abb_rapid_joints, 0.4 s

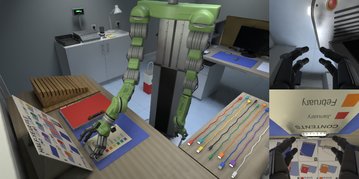R joints -20 42 -3 60 -11 -74 -25, 779 -74 900, 70 -25 -67, 33 94 -1, 101, tips 18 -59 147, 18 59 147, -18 59 147, -18 -58 147. L joints 2 -14 -10 54 156 58 -115, 42 226 438, -33 11 -94, -26 -97 -2, 29, tips 18 23 146, 18 -22 147, -18 -22 147, -18 22 147. Torso joints 701. Base. Camera 1113 376 1576, -72 -42 -55, -51 86 1
T_ROB_R: MoveAbsJ [-19.6,42.0,-2.5,59.8,-11.5,-73.7,-25.1], vmax, fine, tool0;
T_ROB_R: g_MoveTo 101.5;
T_ROB_R: Set_thumb [18.3,-58.9,146.5];
T_ROB_R: Set_index [18.4,58.6,146.8];
T_ROB_R: Set_middle [-18.4,58.7,146.7];
T_ROB_R: Set_ring [-18.4,-58.4,146.8];
T_ROB_L: MoveAbsJ [1.8,-14.2,-10.0,54.3,155.7,58.2,-115.2], vmax, fine, tool0;
T_ROB_L: g_MoveTo 29.2;
T_ROB_L: Set_thumb [18.4,22.8,146.4];
T_ROB_L: Set_index [18.4,-22.4,146.7];
T_ROB_L: Set_middle [-18.4,-22.4,146.7];
T_ROB_L: Set_ring [-18.4,22.4,146.7];
Set_torso [701.0];
Set_base [0.0,0.0,0.0];

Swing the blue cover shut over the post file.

T_ROB_R: MoveAbsJ [-18.7,45.0,-4.3,54.8,-13.2,-69.0,-25.3], vmax, fine, tool0;
T_ROB_R: g_MoveTo 101.0;
T_ROB_R: Set_index [18.4,57.9,147.1];
T_ROB_R: Set_middle [-18.4,59.0,146.6];
T_ROB_R: Set_ring [-18.4,-58.7,146.7];
T_ROB_L: g_MoveTo 29.4;
T_ROB_L: Set_thumb [18.4,22.5,147.0];
T_ROB_L: Set_index [18.4,-23.3,147.1];
T_ROB_L: Set_middle [-18.4,-23.3,147.1];
T_ROB_L: Set_ring [-18.4,23.3,147.1];
